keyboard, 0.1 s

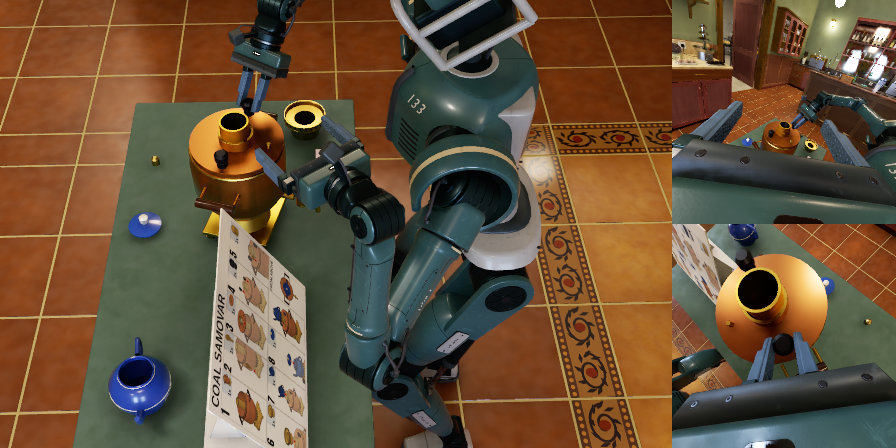R -179 1173 1319, -30 82 -48, -85 1 53, 27. L -61 905 933, -57 7 82, 82 -3 58, 110. Base. Camera 1462, 0 76 65, 100 0 0

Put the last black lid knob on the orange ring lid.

R> f1 x26
